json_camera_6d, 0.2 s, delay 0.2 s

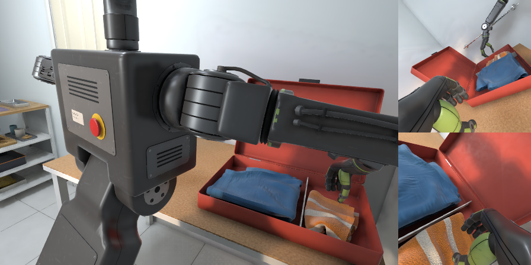R 424 188 722, -4 95 32, 4 -32 95, 46, tips 15 18 124, 21 77 125, 4 79 125, -13 77 122, -28 78 109. L -104 -14 951, 43 87 24, -89 37 27, 42, tips 15 -18 124, 21 -75 125, 4 -75 125, -13 -76 122, -28 -77 110. Base. Camera 501, 4 -94 -33
{"right": {"position": [0.424, 0.188, 0.722], "rotation": [-0.998, -0.054, 0.025, 0.041, -0.322, 0.946], "gripper": 0.046, "thumb": [0.015, 0.018, 0.124], "index": [0.021, 0.077, 0.125], "middle": [0.004, 0.079, 0.125], "ring": [-0.013, 0.077, 0.122], "little": [-0.028, 0.078, 0.109]}, "left": {"position": [-0.104, -0.014, 0.951], "rotation": [-0.145, 0.327, -0.934, -0.890, 0.369, 0.267], "gripper": 0.042, "thumb": [0.015, -0.018, 0.124], "index": [0.021, -0.075, 0.125], "middle": [0.004, -0.075, 0.125], "ring": [-0.013, -0.076, 0.122], "little": [-0.028, -0.077, 0.110]}, "base": [0.000, 0.000, 0.000]}

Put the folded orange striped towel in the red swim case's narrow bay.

{"right": {"position": [0.435, 0.193, 0.745], "rotation": [-0.969, -0.117, 0.219, 0.245, -0.307, 0.920], "gripper": 0.032, "thumb": [0.015, 0.024, 0.124], "index": [0.021, 0.070, 0.125], "middle": [0.004, 0.073, 0.125], "ring": [-0.013, 0.070, 0.122], "little": [-0.028, 0.072, 0.109]}, "left": {"position": [-0.104, -0.014, 0.951], "rotation": [-0.145, 0.326, -0.934, -0.890, 0.369, 0.267], "gripper": 0.042, "thumb": [0.015, -0.019, 0.125], "index": [0.021, -0.075, 0.125], "middle": [0.004, -0.075, 0.125], "ring": [-0.012, -0.075, 0.122], "little": [-0.028, -0.077, 0.110]}, "base": [0.000, 0.000, 0.000]}
